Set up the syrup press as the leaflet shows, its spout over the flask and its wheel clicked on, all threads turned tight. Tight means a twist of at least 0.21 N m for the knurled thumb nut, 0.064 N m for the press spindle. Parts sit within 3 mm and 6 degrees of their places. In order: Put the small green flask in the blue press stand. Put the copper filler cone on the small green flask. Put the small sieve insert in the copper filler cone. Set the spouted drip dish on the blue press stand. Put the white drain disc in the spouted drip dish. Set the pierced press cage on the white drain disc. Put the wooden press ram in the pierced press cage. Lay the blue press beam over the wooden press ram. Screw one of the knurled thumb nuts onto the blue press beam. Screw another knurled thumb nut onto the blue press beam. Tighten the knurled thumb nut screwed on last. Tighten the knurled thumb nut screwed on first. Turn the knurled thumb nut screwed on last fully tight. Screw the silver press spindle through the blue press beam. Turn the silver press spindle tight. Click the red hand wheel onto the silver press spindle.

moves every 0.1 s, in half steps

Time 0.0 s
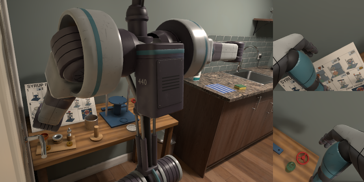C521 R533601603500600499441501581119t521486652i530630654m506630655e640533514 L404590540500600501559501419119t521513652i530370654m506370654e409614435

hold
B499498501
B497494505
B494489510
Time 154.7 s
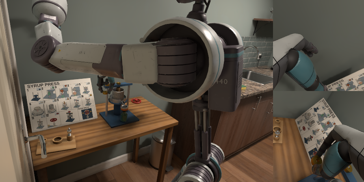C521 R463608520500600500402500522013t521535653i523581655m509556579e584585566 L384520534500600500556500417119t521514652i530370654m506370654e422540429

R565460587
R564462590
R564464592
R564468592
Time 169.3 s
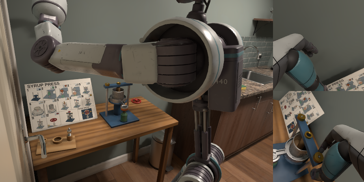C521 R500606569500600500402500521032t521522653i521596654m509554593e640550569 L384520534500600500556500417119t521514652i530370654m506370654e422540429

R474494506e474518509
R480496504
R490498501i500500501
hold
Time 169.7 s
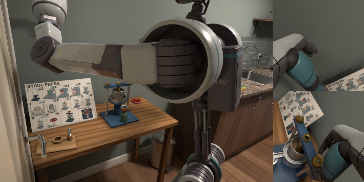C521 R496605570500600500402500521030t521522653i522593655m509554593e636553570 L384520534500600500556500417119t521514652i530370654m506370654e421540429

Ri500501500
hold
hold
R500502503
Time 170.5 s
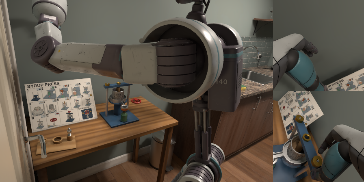C521 R497606570499600500402499521031t521522653i522593654m509554593e637553570 L384520534500600500556500417119t521514652i530370654m506370654e421540429

R501506502
R500506500
hold
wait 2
Rt500503500i500497500
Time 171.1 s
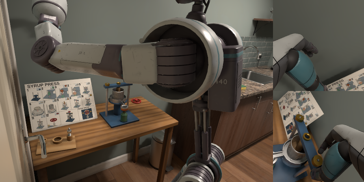C521 R497607570499600500402499521030t521522653i522593654m509554593e637553570 L384520534500600500556500417119t521514652i530370654m506370654e421540429

Rt500504500i500496500
Rt500504500i500496500
Rt500504500i501496500
Rt500503500i501496500
Rt500503500i501496500
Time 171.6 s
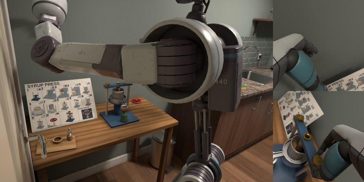C521 R497607570499600500402499521022t522528653i523587654m509554593e637553570 L384520534500600500556500417119t521514652i530370654m506370654e421540429

Rt500503500i500496500
Rt500504500i500496500
Rt500504500i500496500
Rt500504500i500499500
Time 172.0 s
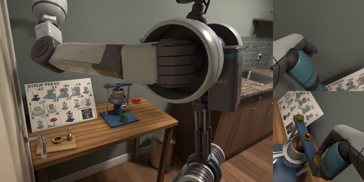C521 R497607570499600500402499521017t522531653i523583655m509554593e637552570 L384520534500600500556500417119t521514652i530370654m506370654e421540429

Rt500504500i500501500
Rt500504500
Rt500502500i500497500
Rt500506498i501491498m500500498
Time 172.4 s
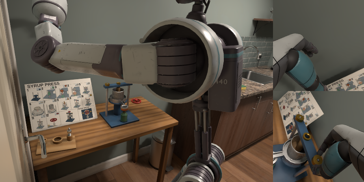C521 R497607570499600500402499521015t522534653i523584655m509554593e637552570 L384520534500600500556500417119t521514652i530370654m506370654e421540429

Rt501511497i502486497m500499496
Rt501513496i502486496
Rt501513497i502486497m500500496
Rm500500496
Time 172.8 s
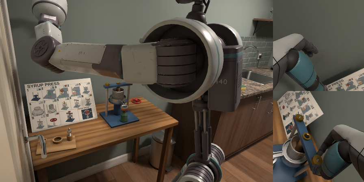C521 R497607571499600500402499522013t522535653i523583655m509553589e637552570 L384520534500600500556500417119t521514652i530370654m506370654e421540429

Rm500500496
Ri502486496m500500496
Rt500512497i502487496
Rt500506499i501494499m500500499
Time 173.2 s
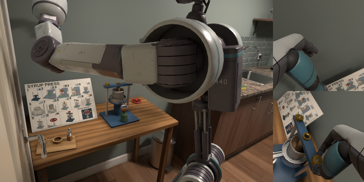C521 R497607571499600501402499522013t522534653i523583655m509553584e637552570 L384520534500600500556500417119t521514652i530370654m506370654e421540429

Rt500501500i500500501m500500502
Rt500499500i500501500
hold
Rt500499500i500501500
Rt501498500i500502500
Rt501497500i500503500
Ri500504500
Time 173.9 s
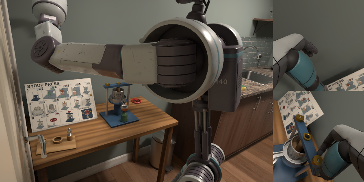C521 R497607570499600500402499521018t522531653i523586655m509554585e637552570 L384520534500600500556500417119t521514652i530370654m506370654e421540429

Rt500498500i499503500
Ri500501500
Rt500499500i500499500
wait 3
R500498500t500501500
hold
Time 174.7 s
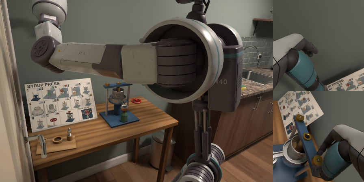C521 R497607570499600500402499521019t522530653i522587655m509554585e637553570 L384520534500600500556500417119t521514652i530370654m506370654e421540429

Rm500500501
Rt499500500m500500504
Rm500500506
Ri500497500m499501506
Rt500503501i501494500
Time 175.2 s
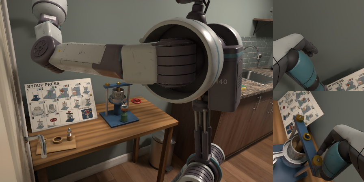C521 R497607570499600500402499521019t522531653i523586655m509554591e637552570 L384520534500600500556500417119t521514652i530370654m506370654e421540429

Ri501494500
Rt500504500i501494500
Rt500501499i500497499
Rt500506498i501493498m500500499
Rt500511498i501488497m501500496
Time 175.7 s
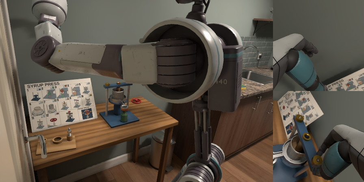C521 R497607570499600500402499522014t522533653i523582655m508554592e637552570 L384520534500600500556500417119t521514652i530370654m506370654e421540429

Rt500515497i502484496
Rm500500496
Ri502484496m500500496
Rm500500496
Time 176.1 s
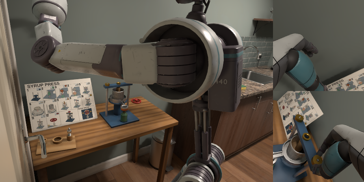C521 R497607571499600501402499522013t522534653i523581655m509555586e637552570 L384520534500600500556500417119t521514652i530370654m506370654e421540429

Rm500500496
hold
Rt500510498i502488497m500500498
Rt500504499i501496499m500500501
Rt500499500i500501500m500500502
hold
Rt500499500i500501500
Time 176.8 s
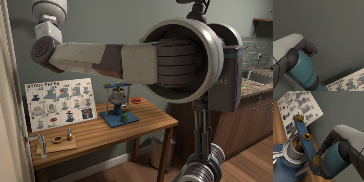C521 R497607570499600500402499522016t522533653i523583655m509555585e637552570 L384520534500600500556500417119t521514652i530370654m506370654e421540429

Rt500499500i500501500
Rt500497500i499503500
Rt500495500i499505500m500500502
Rt500496500i500503499m500500503
Rt500499500m500501504
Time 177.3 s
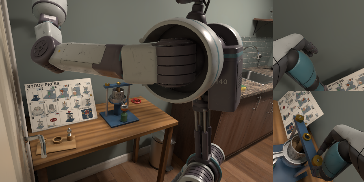C521 R497607570499600500402499521022t522528653i522587655m509555587e637552570 L384520534500600500556500417119t521514652i530370654m506370654e421540429

Rt500501500i500499500m500500503
Rm500500503
Ri500499500m500500503
hold
Rm500500502
hold
R500498500
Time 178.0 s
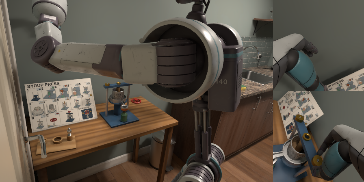C521 R497607570499600500402499521021t522529653i523586655m509555592e637552570 L384520534500600500556500417119t521514652i530370654m506370654e421540429

hold
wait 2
Rt500502500i500498500
Rt500505500i501495500
hold
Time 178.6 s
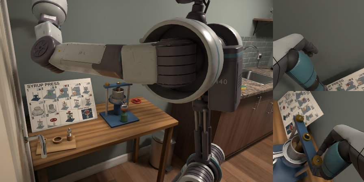C521 R497606570499600500402499521016t522532653i523583655m509555592e637552570 L384520534500600500556500417119t521514652i530370654m506370654e421540429

Rt499505500i500495500
Rt500501499i500498499
Rt500505499i501494499m500500499
Rt500506498i501493498m500499496
hold
Rt500508498i501492498m500500496
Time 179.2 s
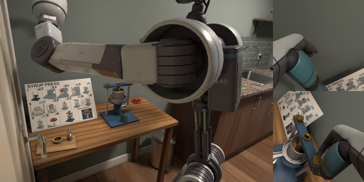C521 R497607570499600500402499522014t522534653i523582655m509554589e637552570 L384520534500600500556500417119t521514652i530370654m506370654e421540429

Rt500509498i501490498m500500496
Rt501510498i502489497m500500496
Rt501516496i503484495m500500496
Rt502530490i505470489m500500496
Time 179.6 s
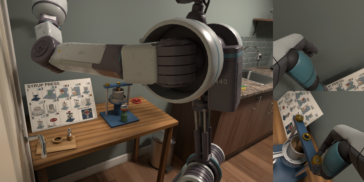C521 R497607571499600500402499522013t522534653i523582655m509554584e637552570 L384520534500600500556500417119t521514652i530370654m506370654e421540429

R502498499499502498500t504543482i508457480
R500498497500510500500t504544481i508456479m500501497
R499498496500520500500t504544481i509455479
R499498496500526500500m500501498
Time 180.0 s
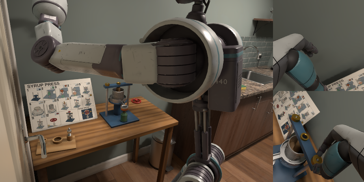C521 R497607571499600501404499529011t521536653i523581655m509555580e637553570 L384520534500600500556500417119t521514652i530370654m506370654e421540429

R497498497499526498500m500501498
R499498498499526498500
R500498500500528500500t509542482i508460481
R500498500500526500500t510538485i507464484
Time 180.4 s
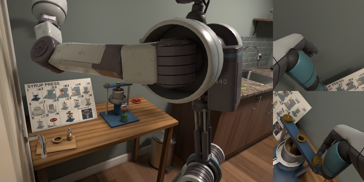C521 R497607570500600500413499549011t518536653i523579654m509556579e635556570 L384520534500600500556500417119t521514652i530370654m506370654e421540429

R500498500500524500500t510534488i506468487m500500499
R500498500500522500500t509529490i505472490
R502498499500522500500t509530490
R502498499500524500500t510534487i506468487
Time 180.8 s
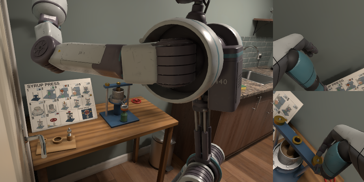C521 R497607570499600500422500562011t517536652i525580655m509556578e633559570 L384520534500600500556500417119t521514652i530370654m506370654e421540429

R499498498500524500500t511538485i506463484m500500501
R499498498502524499500t512542482i506459481
R500498500502522499500t513544480i507458479
R500498500502518499500t515544480
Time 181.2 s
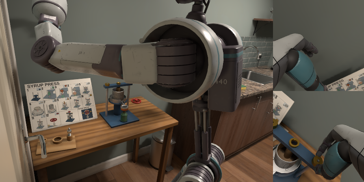C521 R497607570499600500432499574010t514536652i525579654m509556579e630562570 L384520534500600500556500417119t521514652i530370654m506370654e421540429

R502498499500512500500
R502498499500510500500
R502498499500508500500t518544480
R502498499499508498500
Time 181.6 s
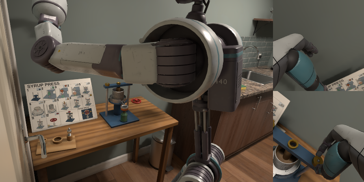C521 R497607570499600500436499577010t514537652i525579654m509556579e628564570 L384520534500600500556500417119t521514652i530370654m506370654e421540429

R500498500500508497500
R500498500502510499500t520544480i507459480
R502498499500510500500
R502498499500510500500
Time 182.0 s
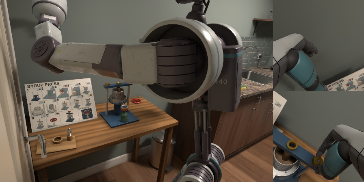C521 R497607570499600501440499580011t514536652i524579654m509556579e626566570 L384520534500600500556500417119t521514652i530370654m506370654e421540429

R500500500500500500500
Rt521545480
Rt522545479i508460481
hold
hold
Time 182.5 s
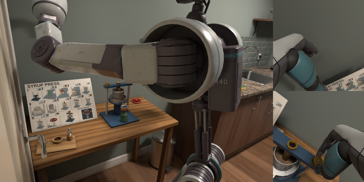C521 R497607570499600501439499579011t515536652i524579654m509556579e627565570 L384520534500600500556500417119t521514652i530370654m506370654e421540429

hold
Rt522546479i508460481 Li499500500m500503500
Li497500500m500524497
Li494500500m501558479
Li493500499m502566450
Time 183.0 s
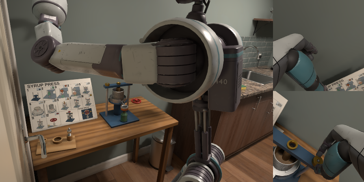C521 R497607570499600501439499579011t516536652i524579654m509556579e627565570 L384520534500600500556500417107t521514652i527370653m506401649e421540429

Rt523546478 Lm502544446
Lm502516464
hold
Lm500501496
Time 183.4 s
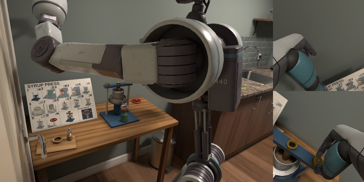C521 R497607570499600501439499579011t517536653i524579654m509556579e627565570 L384520534500600500556500417083t521514652i522374654m509445595e421540429

Rt519542482i506464484 L500500500i500501500m500500498
Rt510520495i502483495 L519514510500502500500t500496501i500504500e500508497
R499502498t499500500i499500500 L546536524500504500500t500493501i500507500e497514490
R499502498t499499500i498500500 L569554536500506500500t500490501i499506499e502530496
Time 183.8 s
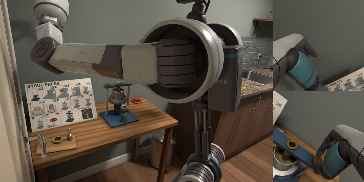C521 R497607570499600501439499579012t517535653i525580655m509556579e627565570 L387522536500600500555500417078t521511653i522381656m508445593e421542429

R500500500i499500500 L579558541500508500500t500490500i500506498e507534502
R500498500t502500500i500500499 L587562542500510500500t500490500i500507499e504530499
Rt502499499i500501499 L590562539500510500500t500490500i500509500e506530501
R502496499t503495500i500505500m500499502 L589566535500508497500t500490500i500510500e514542507
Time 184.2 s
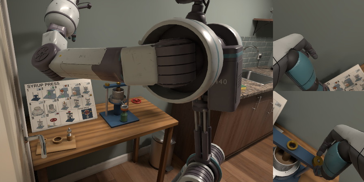C521 R496607570499600501440499580016t516533653i523582654m509556579e626566570 L403534544499600500551500414060t522498653i522390654m509445593e422548429

Rt504491500i498510500m500499507 L588570531500508497500t500489500i500510500e508534501
R500484500t504490500i498513500m500500507 L584572526502508499500t500489500i500510500e504528492
R501470502t502494500i498508500m499500507 L580576521502510499500t500489500i500511500e508538494
R514468520i500502500m499500507 L578582516500510497500t500490500i500505500
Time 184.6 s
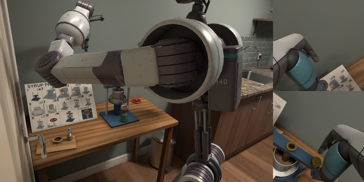C521 R497603570499600501440499580032t521523653i521595654m509555586e626565570 L423551550499600500545501411037t522483653i522405655m509445593e424555428

R534486547m500499506 L577584511499508498500t500491500i500505500
R542518569m500500503 L575590508500508500500t500496499i501507499m500500499
R537550576i500499500m500500502 L572588505500508500500t500502500i499500500m500501500
R523576572499500498500 L567594499499510498500t500501500i500500501m500500501
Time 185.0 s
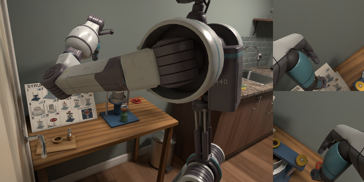C521 R504606582500600500440499580031t521522653i522594654m508555592e635557569 L439569552499600500539500408027t522476653i522411654m509446592e428568428

R510588565 L563594494500510497500t500494500i500506500m499500500
R501584557 L559598490502508499500t501478496i503522495m500500497e515560474
R499574548 L557598484500508500500t500499500i500499500m500499500
R498544533 L554586481500508500500m500500501
